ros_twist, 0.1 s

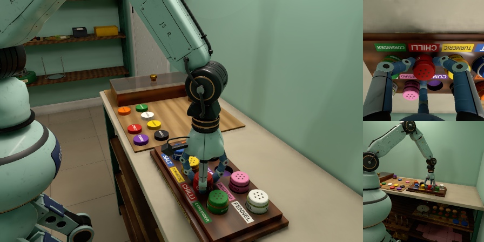R 391 -322 55, 0 -1 -100, 50 87 -1, 41, tips 0 -27 146, 25 15 146, -26 14 146. Base. Camera 136 -768 494, 36 81 -47, 91 -40 0

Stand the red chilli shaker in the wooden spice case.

twist: {linear: {x: 0.001, y: 0.000, z: -0.006}, angular: {x: 0.00, y: 0.00, z: 0.00}}
gripper: {position: 0.026}
thumb: {thumb_x: 0.000, thumb_y: 0.000, thumb_z: 0.000}
index: {index_x: 0.000, index_y: 0.000, index_z: 0.000}
middle: {middle_x: 0.000, middle_y: 0.000, middle_z: 0.000}
cmd_vel: {linear: {x: 0.000, y: 0.000}, angular: {z: 0.00}}
